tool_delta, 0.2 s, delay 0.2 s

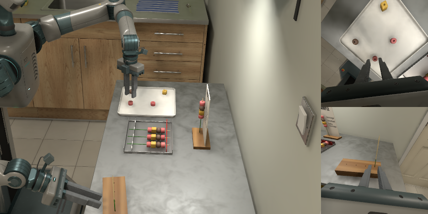R -174 923 951, 89 45 6, 7 0 -100, 24. L -114 942 1686, -1 100 0, 79 0 -62, 32. Base. Camera 1005, 2 51 86, 100 -3 0

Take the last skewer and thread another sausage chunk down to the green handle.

R498505499500502500500 L498502500500500500500 B500500500
